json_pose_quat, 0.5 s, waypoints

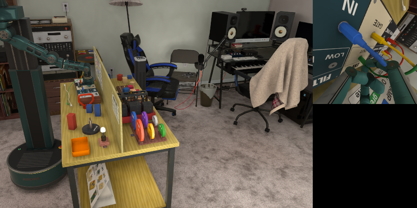R -79 520 906, -78 -7 -62, -62 -9 78, 16, tips 0 28 103, 10 6 147, -9 5 148. Base. Camera 2097 828 1792, -89 12 -45, 12 99 3
{"arm": {"position": [-0.079, 0.520, 0.906], "rotation": [0.316, 0.677, -0.594, -0.298], "gripper": 0.016, "thumb": [0.000, 0.028, 0.103], "index": [0.010, 0.006, 0.147], "middle": [-0.009, 0.005, 0.148]}, "base": [0.000, 0.000, 0.000]}

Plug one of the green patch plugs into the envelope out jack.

{"arm": {"position": [-0.077, 0.519, 0.911], "rotation": [0.315, 0.677, -0.599, -0.291], "gripper": 0.001, "index": [-0.004, -0.002, 0.139], "middle": [0.004, -0.002, 0.140]}}
